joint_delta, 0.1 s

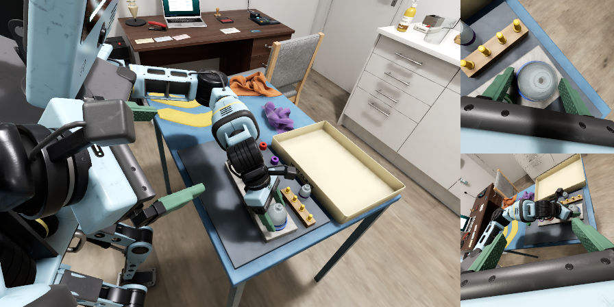R joints 121 57 -19 142 -73 88 74, 317 -166 420, 58 64 -50, 49 -77 -41, 110. L joints 111 15 -89 98 -126 71 56, 556 -53 59, 45 -28 -84, -53 -85 0, 75. Torso joints 362. Base. Camera 356 -393 638, 12 70 -70, 99 -11 7

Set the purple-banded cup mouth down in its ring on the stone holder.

L516501514506519515496500
